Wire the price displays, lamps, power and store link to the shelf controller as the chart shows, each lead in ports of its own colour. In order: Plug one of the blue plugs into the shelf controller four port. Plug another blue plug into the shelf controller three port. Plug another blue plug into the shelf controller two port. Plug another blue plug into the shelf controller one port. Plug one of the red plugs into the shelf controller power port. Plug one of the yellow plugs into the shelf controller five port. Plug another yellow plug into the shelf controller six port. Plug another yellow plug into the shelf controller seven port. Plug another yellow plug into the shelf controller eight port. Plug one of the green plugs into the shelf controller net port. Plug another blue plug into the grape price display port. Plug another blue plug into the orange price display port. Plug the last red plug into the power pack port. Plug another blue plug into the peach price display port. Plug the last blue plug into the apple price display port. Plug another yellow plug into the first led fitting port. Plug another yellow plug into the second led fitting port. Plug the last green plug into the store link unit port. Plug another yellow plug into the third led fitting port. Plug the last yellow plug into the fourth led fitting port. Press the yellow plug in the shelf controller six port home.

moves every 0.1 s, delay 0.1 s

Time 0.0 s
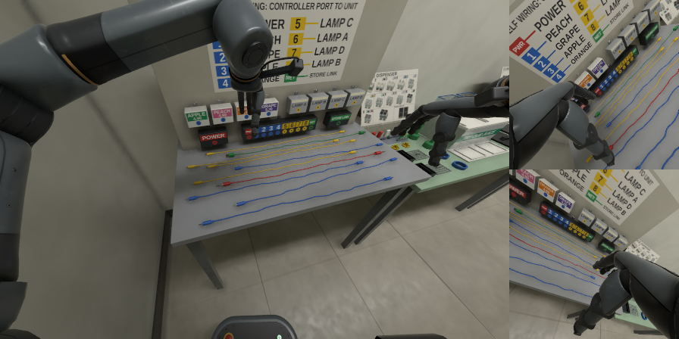C544 R596560335500600500496500600096t517487622i529606624m506607625r482607621e628557239 L498558358500600499504499400096t517513622i529394623m506393625r482393621e417521298

hold
Rm500498500
Rm500481499r501490501
Rm500456486r504458495
Ri500499500m500446464r505437468
Rm500460458r503451449
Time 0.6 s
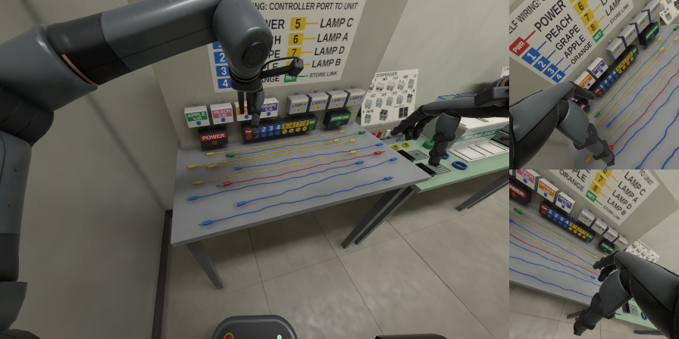C544 R596560335500600500496500600085t517487622i529606624m506571616r485575620e628557239 L498558358500600499504499400096t517513622i529394623m506393625r482393621e417521298

Rm500483471r501479456
Rr500497478
Rm500499494r500500492
Rm500500495r500500497
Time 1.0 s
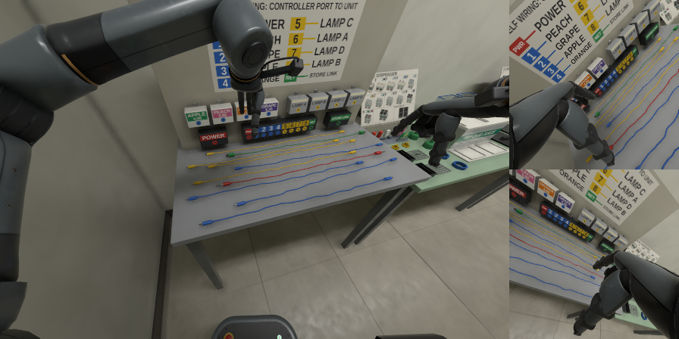C544 R596560335500600500496500600070t517487622i529605624m506544580r487540570e628557239 L498558358500600499504499400096t517513622i529394623m506393625r482393621e417521298

Lm500502500
Lm500519499r501511502
Lm500544486r504542495
Li500501500m500554464r505562468
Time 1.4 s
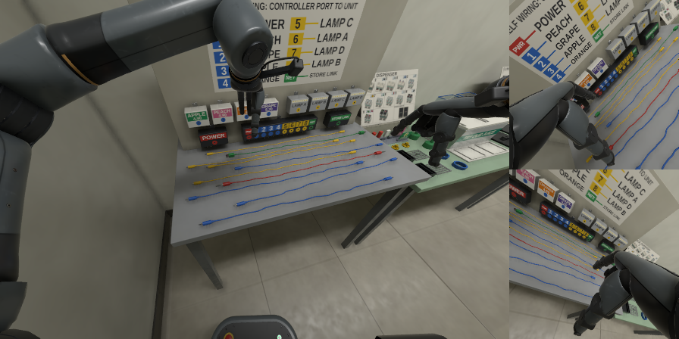C544 R596560335500600500496500600071t517487622i529605624m506544575r487540567e628557239 L498558358500600499504499400096t517513622i529394623m506407624r483401622e417521298

Lm500540458r503550450
Lm500517471r501522458
hold
Lm500501494r500501493
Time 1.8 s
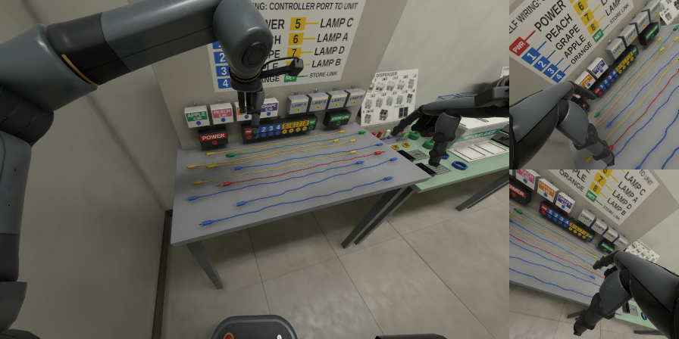C544 R596560335500600500496500600071t517487622i529605624m506544575r487540567e628557239 L498558358500600499504499400071t517513622i529395624m506456581r487461573e417521298

Lm500500495r500499495
R500497500 L500497500
R500491500e500491500 L500491500e500491500
R500483500e500483499 L500483500e500483500
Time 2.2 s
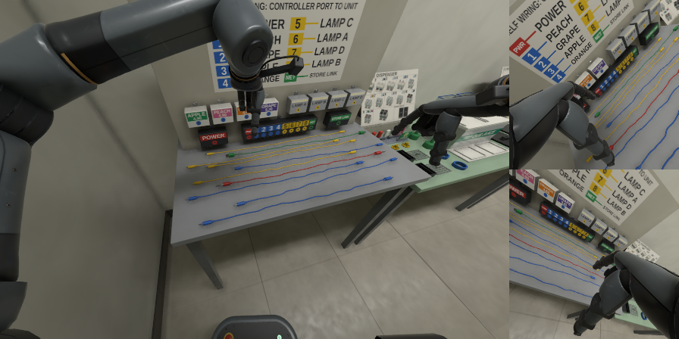C544 R596559335500600500496500600071t517487622i529605624m506544575r487540567e628558239 L498557358500600499504499400071t517513622i529395624m506456575r487460567e417521298

R499477499e500478500 L500477499e500479500
R499475499e500477502 L499475499e500478500
R500476500e500478501 L499477500e500478500
R500478500e500478500 L500478500e500478500
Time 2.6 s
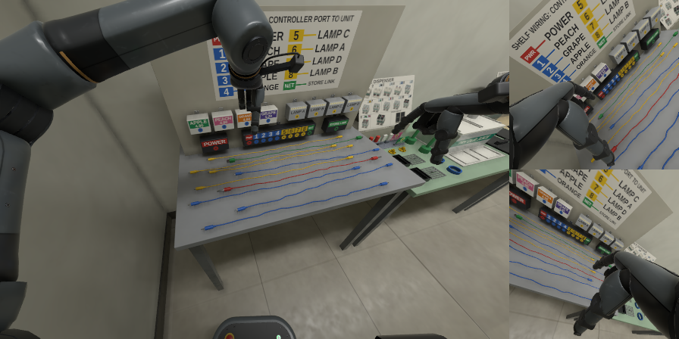C544 R596558336500600500496500600071t517487622i529605624m506544575r487540567e628558240 L498556358500600499504499400071t517513622i529395624m506456575r487460567e417522298

R500478500e500478500 L500478500e500478500
R500479500e500479500 L500478500e500478500
R500483500e500481498 L500483500e499480500
R500491500e500488498 L500491500e499487500
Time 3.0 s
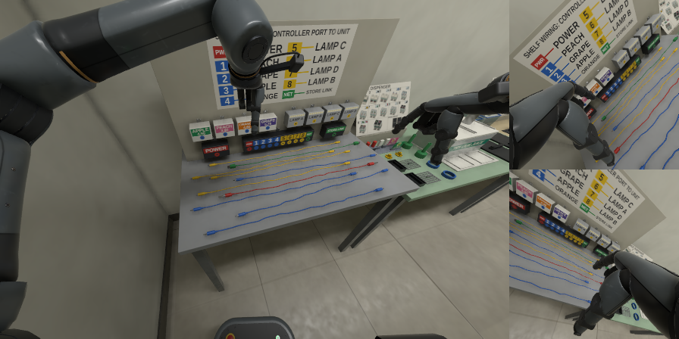C544 R596559336500600500496500600071t517487622i529605624m506544575r487540567e628558240 L498556358500600499504499400071t517513622i529395624m506456575r487460567e417522298

hold
R500500500
L500500500
hold
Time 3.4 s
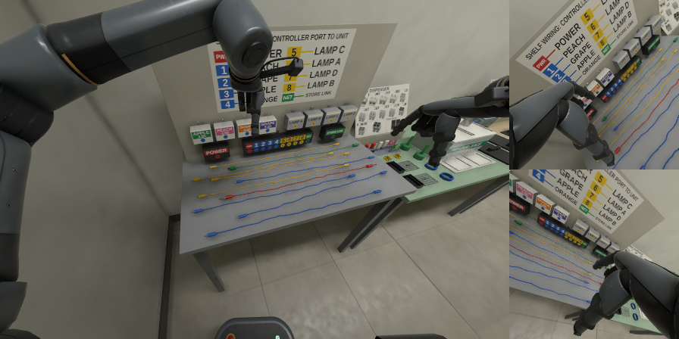C544 R596560335500600500496500600071t517487622i529605624m506544575r487540567e628557239 L498558358500600499504499400071t517513622i529395624m506456575r487460567e417521298

hold
B500500497
B500500489
B500500477
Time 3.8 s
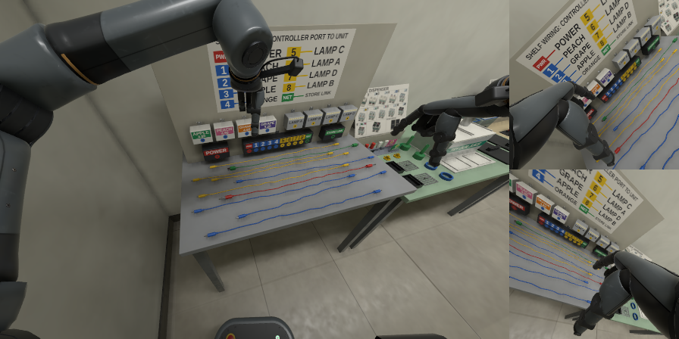C544 R596560335500600500496500600071t517487622i529605624m506544575r487540567e628557240 L498558358500600499504499400071t517513622i529395624m506456575r487460567e417521298

L502500500 B500500465
R502500499 B500500456
R503500498 B500500447
L501499499 B500500440
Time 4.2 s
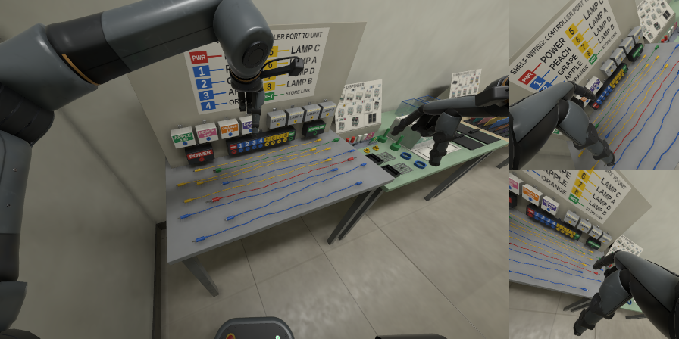C544 R596560335500600500496500600071t517487622i529605624m506544575r487540567e628557242 L498558358500600499504499400071t517513622i529395624m506456575r487460567e415521296

B500500434
B500500429
L501500500 B500500424
B500500422
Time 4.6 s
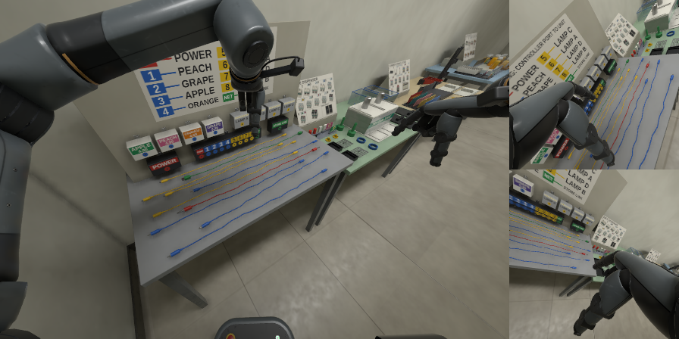C544 R596560335500600500496500600071t517487622i529605624m506544575r487540567e628558243 L498558358500600499504499400071t517513622i529395624m506456575r487460567e415521295

R501500499 B500500421
L500499499 B500500423
B500500426
B500500430
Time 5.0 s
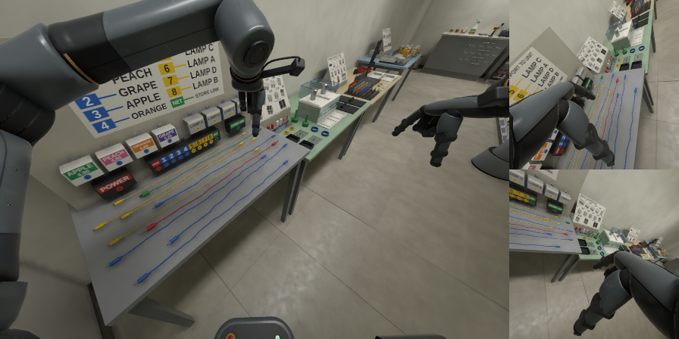C544 R597560335500600500496500600071t517487622i529605624m506544575r487540567e627558243 L498558358500600499504499400071t517513622i529395624m506456575r487460567e415521296

B500500435
B500500443
R499499500 L499500500 B500500452
B500500461
